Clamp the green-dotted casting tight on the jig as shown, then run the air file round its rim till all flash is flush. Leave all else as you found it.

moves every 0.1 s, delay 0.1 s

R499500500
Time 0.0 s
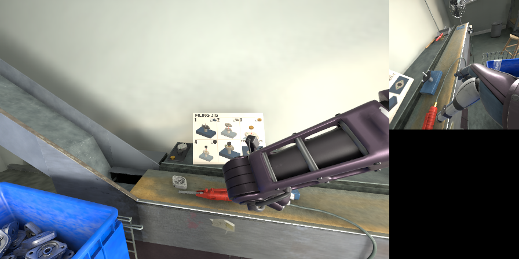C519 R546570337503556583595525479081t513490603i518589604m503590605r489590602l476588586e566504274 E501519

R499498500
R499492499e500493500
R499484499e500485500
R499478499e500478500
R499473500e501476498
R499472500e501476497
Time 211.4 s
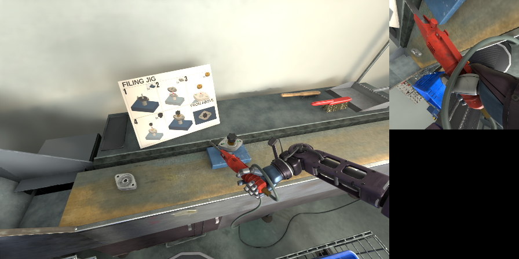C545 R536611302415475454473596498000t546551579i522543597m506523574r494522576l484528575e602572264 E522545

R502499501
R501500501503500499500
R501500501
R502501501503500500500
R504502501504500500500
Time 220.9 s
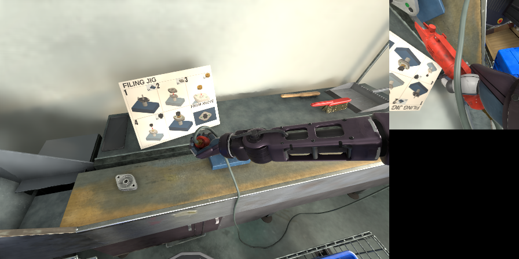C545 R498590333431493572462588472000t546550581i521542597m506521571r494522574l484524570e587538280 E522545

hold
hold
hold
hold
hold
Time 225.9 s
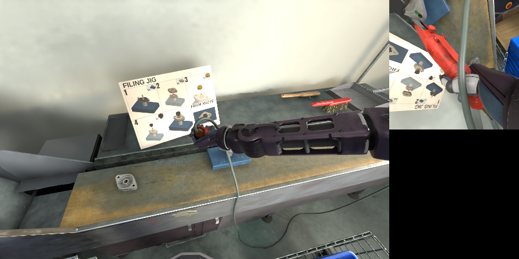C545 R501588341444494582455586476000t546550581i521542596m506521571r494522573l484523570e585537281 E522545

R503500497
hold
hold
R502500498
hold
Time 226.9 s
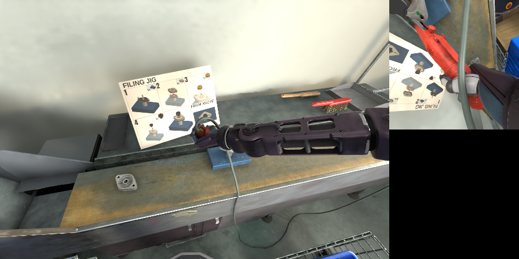C545 R502589342444493582455586476000t546550581i521541596m506521571r494522573l484523570e585537281 E522545

hold
hold
hold
R501499497
R501499498497503496500
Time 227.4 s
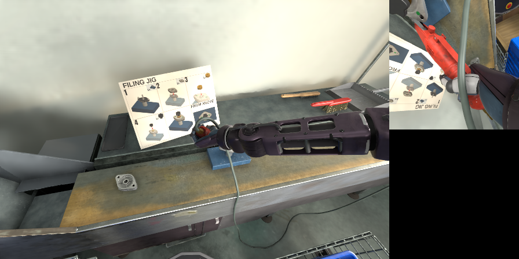C545 R502589342444494582455586476000t546550581i521541596m506521571r494522573l484523570e585537281 E522545

hold
R500500499
R500500498496502496500
R501500499
hold
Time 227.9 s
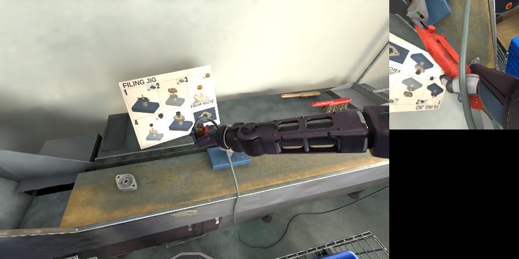C545 R501589342444495583457587475000t546550581i521541596m506521571r494522573l484523570e584536282 E522545

hold
hold
R502499497
R502499498
hold
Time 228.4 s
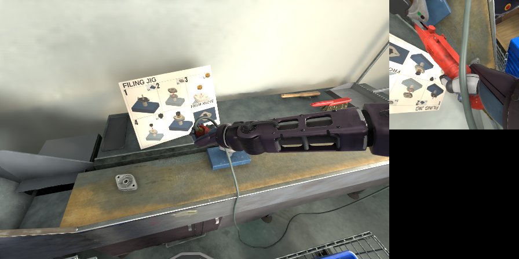C545 R501589343444496583457587475000t546550581i521541596m506521571r494522573l484523570e584536282 E522545

hold
R502500497
R502500498
hold
R502499498
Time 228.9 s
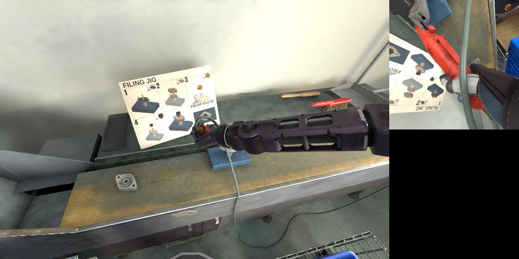C545 R502589343444496583457587475000t546550581i521541596m506521571r494522573l484523570e584536282 E522545

hold
hold
R502500498
hold
hold
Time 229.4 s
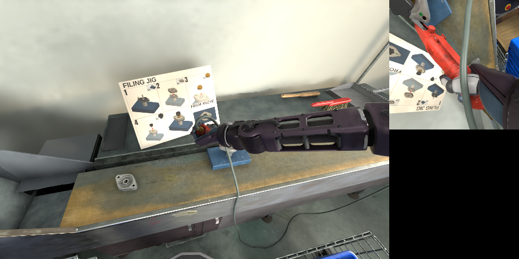C545 R502589343444496583457587475000t546550581i521541596m506521571r494522573l484523570e584536282 E522545

R502499497
R502499498
R503499498
hold
hold
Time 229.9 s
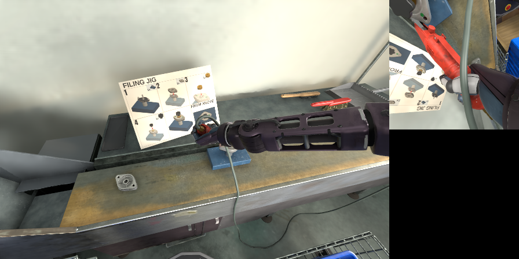C545 R503589344444496583457587475000t546550581i521541596m506521571r494522573l484523570e584536281 E522545

hold
R502500498
hold
hold
R502499498
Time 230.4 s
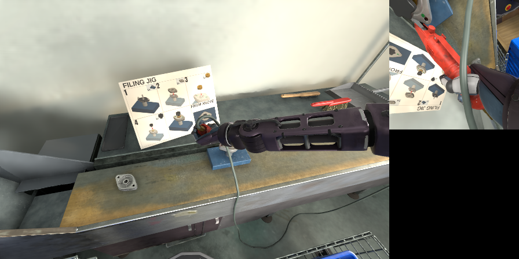C545 R503589344444496583457587475000t546550581i521541596m506521571r494522573l484523570e584536281 E522545

hold
R502499498
hold
R502499498
hold
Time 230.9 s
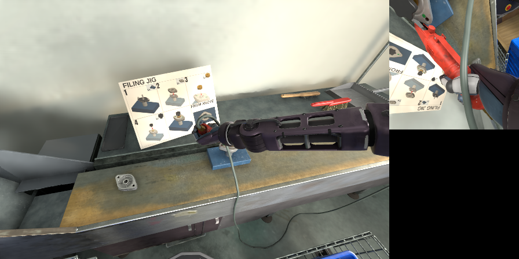C545 R503589344444496583457587475000t546550581i521541596m506521571r494522573l484523570e584536281 E522545

R503499498
hold
hold
hold
R502500498
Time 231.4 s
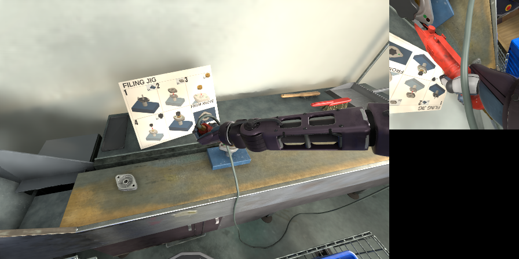C545 R503589345444496583457587475000t546550581i521541596m506521571r494522573l484523570e584536281 E522545

hold
hold
R502499497
hold
hold
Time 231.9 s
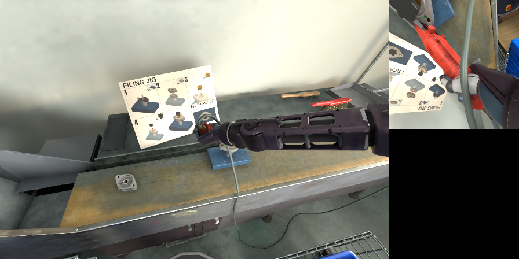C545 R504589345444496583457587475000t546550581i521541596m506521571r494522573l484523570e585536281 E522545

hold
hold
hold
hold
hold
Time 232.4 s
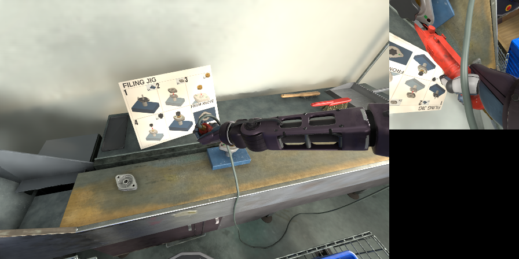C545 R504589345444496583457587475000t546550581i521541596m506521571r494522573l484523570e585536281 E522545

hold
hold
R502499498
hold
R502499498
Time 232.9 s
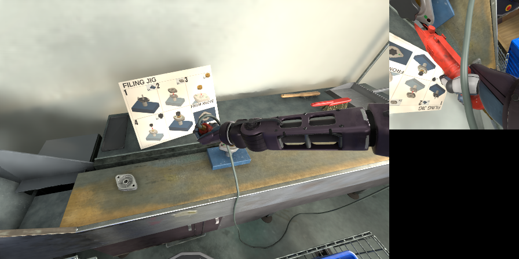C545 R504589345444496583457587475000t546550581i521541596m506521571r494522573l484523570e585536281 E522545

R502499498
R502499498498503497500
hold
R502499497
hold
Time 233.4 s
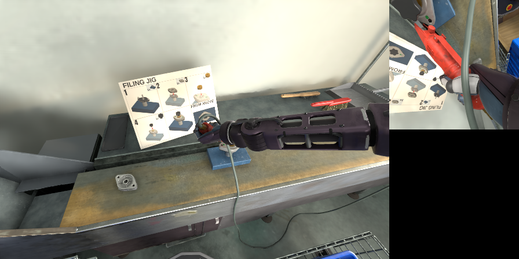C545 R504589345444495583456587476000t546550581i521541596m506521571r494522573l484523570e585536281 E522545

R503499498
hold
hold
R502500498
hold
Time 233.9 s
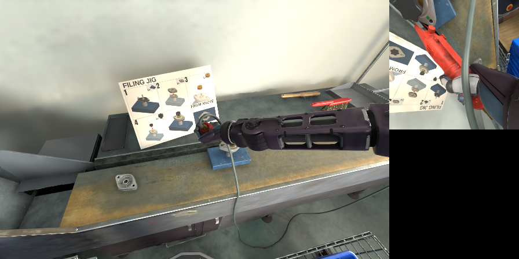C545 R505589346444495583456587476000t546550581i521541596m506521571r494522573l484523570e585536281 E522545

hold
R502499497
R502499498
R503499498
hold
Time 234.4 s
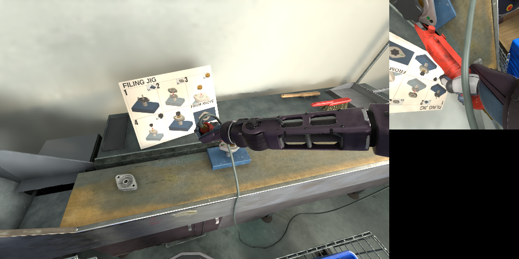C545 R505589346444495583456587476000t546550581i521541596m506521571r494522573l484523570e585536281 E522545

R502499498
R502499500497504497500
R502498501497505497500
R502498502496506498500
R501498502496506498500
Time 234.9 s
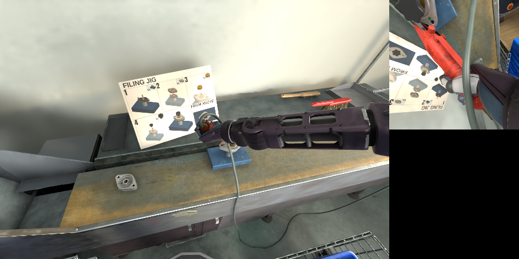C545 R505588347446495584456586476000t546550581i521541596m506521571r494522573l484523569e584536281 E522545

R501498502496506498500
R501498502497506498500
R501498501497506498500
R502498501497506498500
R501498501496506498500
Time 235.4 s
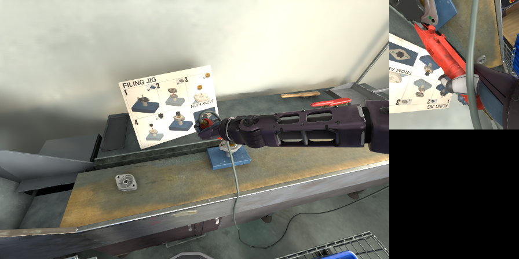C545 R505588349452496587452585478000t546550581i521541596m506521571r494522573l484523569e583535282 E522545

R501498502496506498500
R501498501497506498500
R501498501497506498500
R501499500496506498500
R501499501496506498500
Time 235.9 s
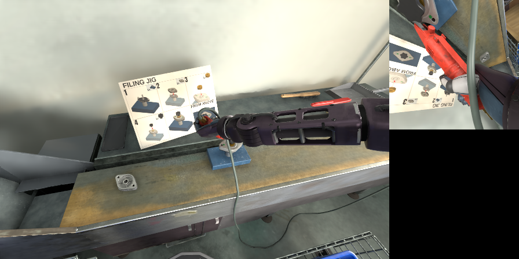C545 R506587352458496590450584480000t546550581i521541596m506521571r494522573l484523569e581535283 E522545

R501499500496505498500
R501498500496505498500m500500495r501499497
R501498500496506498500r501499496l502496492
R501498501496506498500
R501498500496506499500
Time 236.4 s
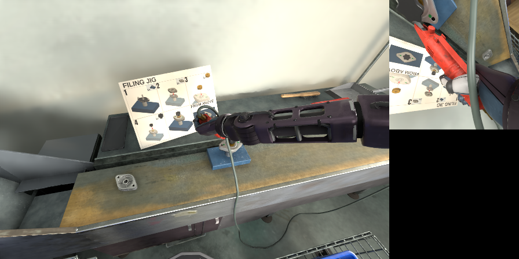C545 R506587354463497593448583482000t546550581i521541596m506521571r495522573l484523569e580534284 E522545

R501498500496506499500m500500494
R501499500l502496492
R501499500496505498500
hold
hold
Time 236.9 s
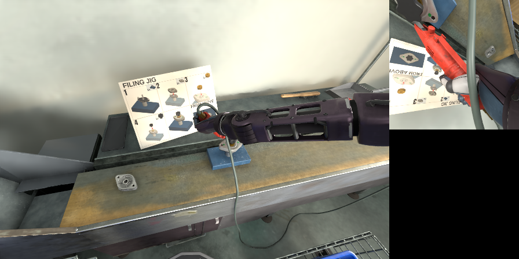C545 R506587355468497595446582484000t546550581i521541596m506520570r495522573l484523569e578533284 E522545

R501499497497503498500
hold
hold
hold
hold
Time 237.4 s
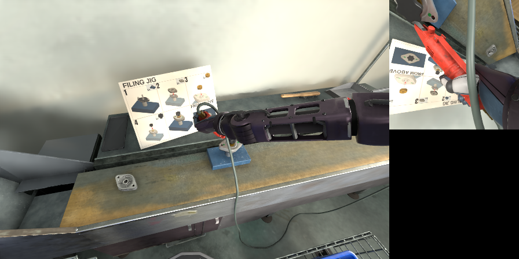C545 R507586356469497595445582485000t546550581i521541596m506520570r495522573l484523569e578534284 E522545

hold
hold
hold
hold
hold
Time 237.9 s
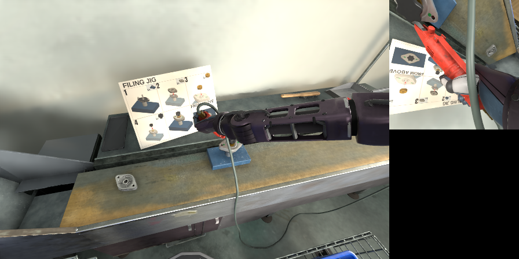C545 R507586356469497595445582485000t546550581i521541596m506520570r495522573l484523569e578534284 E522545

hold
hold
R501499497496503498500
R501498499496504499500
R502498500496505499500
